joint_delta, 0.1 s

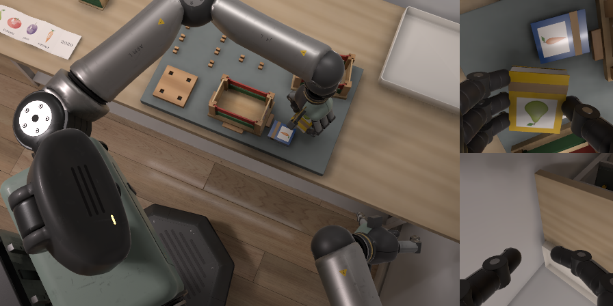R joints 127 45 -128 133 -74 -40 41, 574 -284 236, 76 -22 -62, -37 63 -68, 27, tips 0 -23 145, 23 102 129, 0 21 146, -23 102 129. L joints 104 14 -115 79 -72 17 80, 594 80 111, 0 0 -100, -25 97 0, 45, tips 0 32 144, 23 -31 146, 0 -31 146, -23 -30 146. Torso joints 727. Base. Camera 204 -191 1235, 15 25 -96, 86 -52 0

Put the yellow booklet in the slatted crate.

R500501500500500501499501t500500500i500500500m500500500r500500500 L548581488631508494600485t500473491i500517496m500516496r500516496 B500500500
